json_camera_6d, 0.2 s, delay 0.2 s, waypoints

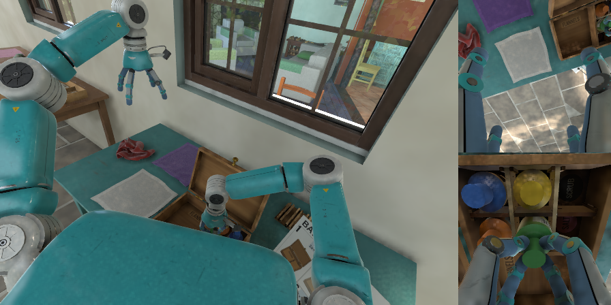R -56 278 786, -10 79 61, -98 1 -17, 19, tips 0 -18 123, 17 0 123, 0 15 123, -16 0 123. L -271 -189 698, -10 79 61, 98 20 -10, 126, tips 0 73 123, 73 0 123, 0 -73 123, -73 0 123. Base. Camera 811, 10 -78 -61
{"right": {"position": [-0.056, 0.278, 0.786], "rotation": [0.139, 0.618, -0.774, -0.985, 0.006, -0.173], "gripper": 0.019, "thumb": [0.000, -0.018, 0.123], "index": [0.017, 0.000, 0.123], "middle": [0.000, 0.015, 0.123], "ring": [-0.016, 0.000, 0.123]}, "left": {"position": [-0.271, -0.189, 0.698], "rotation": [0.199, -0.585, 0.787, 0.975, 0.198, -0.100], "gripper": 0.126, "thumb": [0.000, 0.073, 0.123], "index": [0.073, 0.000, 0.123], "middle": [0.000, -0.073, 0.123], "ring": [-0.073, 0.000, 0.123]}, "base": [0.000, 0.000, 0.000]}

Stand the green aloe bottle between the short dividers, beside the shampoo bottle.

{"right": {"position": [-0.057, 0.286, 0.793], "rotation": [0.138, 0.623, -0.770, -0.984, 0.000, -0.177], "gripper": 0.005, "thumb": [-0.001, -0.004, 0.116], "index": [-0.002, 0.001, 0.112], "middle": [-0.004, -0.006, 0.111], "ring": [0.001, 0.001, 0.115]}, "left": {"position": [-0.271, -0.189, 0.698], "rotation": [0.202, -0.586, 0.785, 0.975, 0.199, -0.102], "gripper": 0.126, "thumb": [0.000, 0.073, 0.123], "index": [0.073, 0.000, 0.123], "middle": [0.000, -0.073, 0.123], "ring": [-0.073, 0.000, 0.123]}, "base": [0.000, 0.000, 0.000]}
